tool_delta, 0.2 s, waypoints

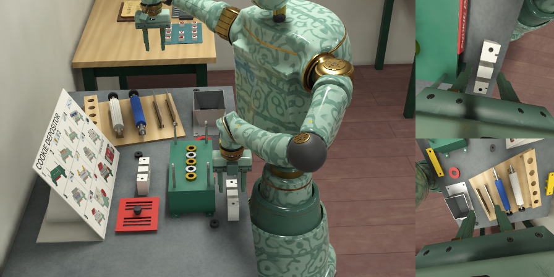R -194 793 1738, 1 100 0, -100 1 -3, 41. L 46 1052 1307, 0 100 0, 100 0 1, 54. Base. Camera 1125, -1 56 83, 100 2 0

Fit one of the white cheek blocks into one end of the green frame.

R500500500500500500500 L500500531500501501500 B500500500
